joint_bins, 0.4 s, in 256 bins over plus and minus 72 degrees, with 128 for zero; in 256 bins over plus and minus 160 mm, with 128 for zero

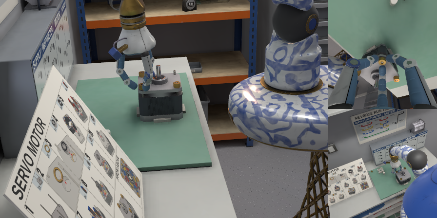R joints -33 20 -30 112 9 54 62, 452 43 116, -5 -5 -100, 45 -89 2, 22, tips 0 -19 147, 17 9 147, -17 10 146. Torso joints 536. Base. Camera 451 1180 583, -4 -90 -43, -100 7 -5

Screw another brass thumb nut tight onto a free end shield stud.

143 126 146 128 119 128 46 39 128 128 128 128 128 128 128 128 128 128 128 128 128
